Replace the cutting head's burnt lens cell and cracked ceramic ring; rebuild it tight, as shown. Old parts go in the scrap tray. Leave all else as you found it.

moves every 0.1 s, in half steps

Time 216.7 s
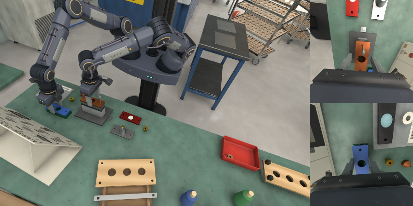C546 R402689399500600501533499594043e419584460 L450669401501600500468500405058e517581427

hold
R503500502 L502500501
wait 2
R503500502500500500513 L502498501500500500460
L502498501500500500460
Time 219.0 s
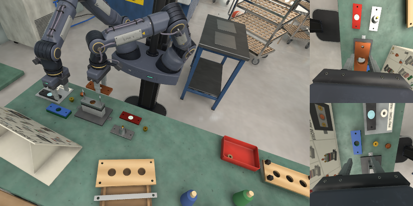C546 R416659400500600500532500595056e427565470 L463646400500600500468500405042e532566430

R589440508 L609524494500502500500e584472488
R595450509 L605538494e576484488
R600460509500498500500 L599554492e561492488
R589482508 L583566494
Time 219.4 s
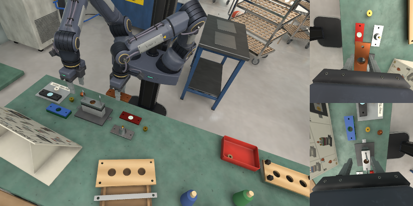C546 R435649402500600500532500595056e435558474 L485654398500600500467500406042e548561429

R570508505 L573580495
R545540504 L558592498
R518570504 L540596499
R505590503 L528598501
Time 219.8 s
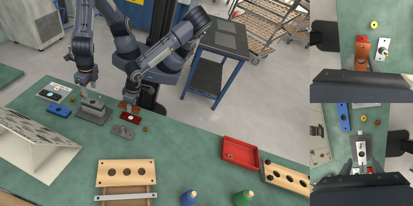C546 R446656402500600500532500595056e438559470 L497674397500600500467500406042e551565424

R499592502 L512586500
R501578503 L505566503
R501552503 L501540503
R501528503 L501520503
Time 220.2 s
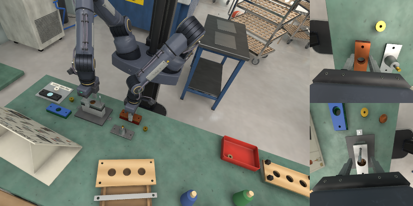C546 R446673402500600500532500595056e437565463 L499689397501600500467500406042e547572419

R501510503 L501504503499502502500
hold
hold
hold
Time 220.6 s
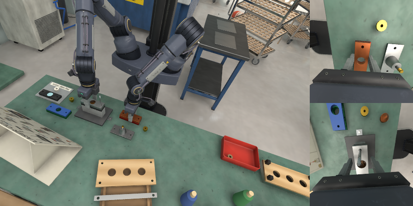C546 R446674402500600500532500595056e437566463 L499690397500600500466500406042e546573419

R501498503500500500460 L500500500502500501512
R501498503500500500460
R500498500500500500460
R500498500500500500460
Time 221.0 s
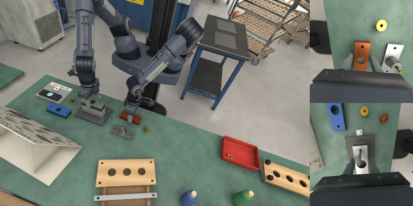C546 R446674402500600500532500595040e437566463 L499690397500600500466500406054e547573418

R502498501500500500490
R502498501500500500490
R502488501500500500490
R501470503
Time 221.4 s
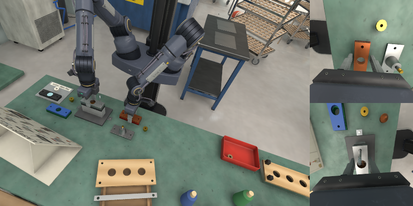C546 R446673402500600501532499595040e437566463 L499690397500600500466500406054e547573418

R502442501 L501488503
R502416501 L501466503
R502406501 L489444503
R501408503 L466426505
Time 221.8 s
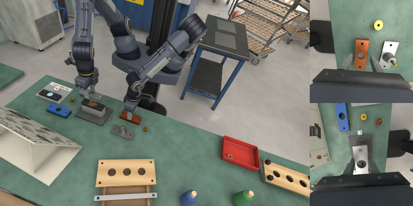C546 R446656402500600500532500595040e438560469 L497682397500600500466500406054e549570420

R490424501 L442418507
R468444499 L428418507500498500500
R441468497 L419422507
R416490496 L410424509
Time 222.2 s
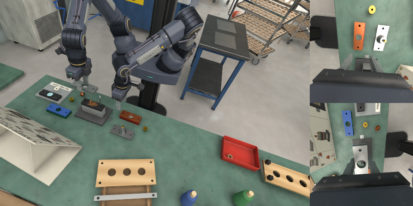C546 R437646401500600501532499595040e436557474 L481665398500600500467500405054e544566425

R404512496 L407430511
R404528496 L409436510
R407542495499502502500 L405440510
R416554496 L405450510498498499500
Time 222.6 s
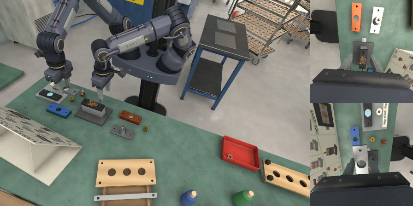C546 R417654400500600501532499595040e429563472 L461652400500600500467500405054e532568428

R429566497 L419472509
R438576497 L442498507
R452584499 L467536504
R468590499 L487574502
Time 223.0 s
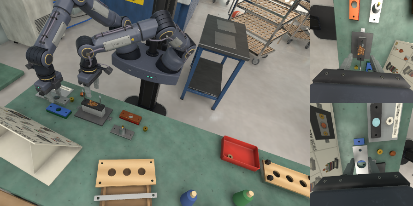C546 R404671399500600500532499595040e422573467 L449655401501600500468500405054e520575430

R479588499500502500500 L499600502
R493576500 L504604500
R499556502 L504586500
R503534502 L503558502
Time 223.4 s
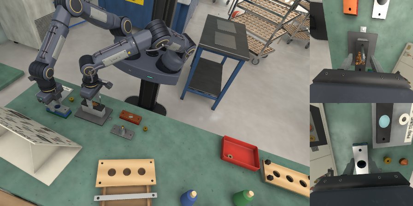C546 R402686399500600501533499594040e419582462 L450675401501600500468500405054e517583427

R503516502 L503532502
hold
hold
hold
R502500501500500500512 L502498501502500501460
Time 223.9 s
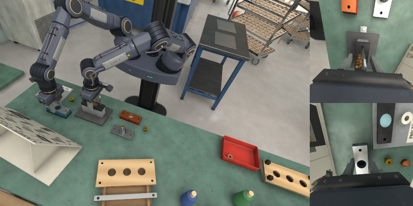C546 R402687399500600500533500594040e419583461 L450678401500600500468500405054e516585426

L502498501502500501460
L502498501500500500460
hold
hold
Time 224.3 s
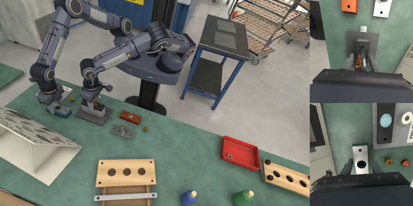C546 R402688399500600500533499594052e419583461 L449678401500600500468500405039e516585426

L503498502500500500462
hold
hold
R503486502 L503484499
R502468501 L503460499
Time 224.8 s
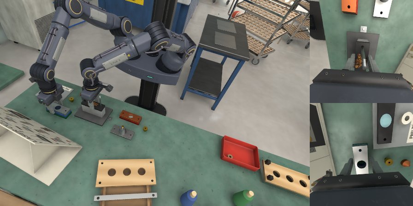C546 R402687399500600501533499594052e419583461 L450677401501600501468501405038e516585426

R496448510 L502428501499500502500
R484436526 L503402502
R469436547 L502394501
R456448564500498500500 L502404501
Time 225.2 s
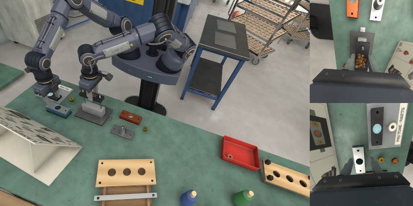C546 R398675404500600500533500594052e418575468 L450659401500600500468500405038e519577429

R446462577 L520426498
R440476583 L548450490
R448498574 L579474482
R460522558 L599486476
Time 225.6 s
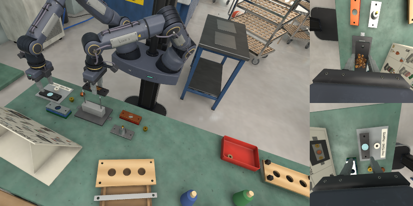C546 R386670420500600500532500595052e414569480 L458648399500600500468500405038e528569430

R476536539 L612494474
R491538518 L614498474
R500528504 L611498476
L609500475
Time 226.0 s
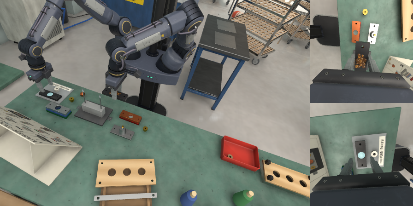C546 R383678425501600500532500595052e411572481 L482647393500600500468500405038e546561429

L609502475
L609502475e573488503
L609502475
L612504474
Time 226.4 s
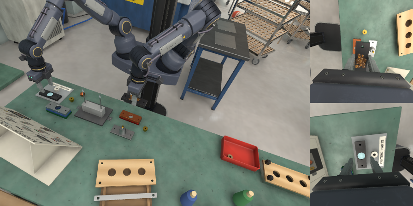C546 R383678425500600500532500595052e411572481 L504648388500600500468500405038e562558431

L612504474
L611506476
L609506475
L609506475
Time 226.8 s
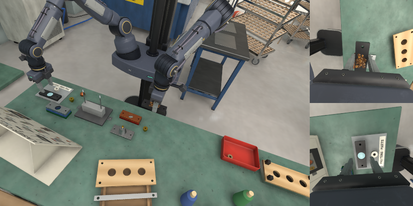C546 R383678425500600500532500595052e411572481 L527650382500600500468500405038e575556434

L611506476
L611508476
L612510474
L607508474
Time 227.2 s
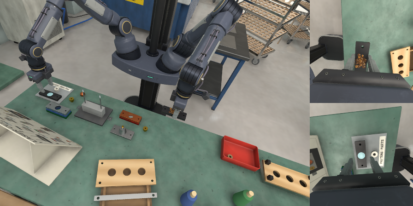C546 R383678425500600500532500595052e411572481 L551652377500600500468500405038e584556437

L607508474
L609510475
L609510475
L608510477
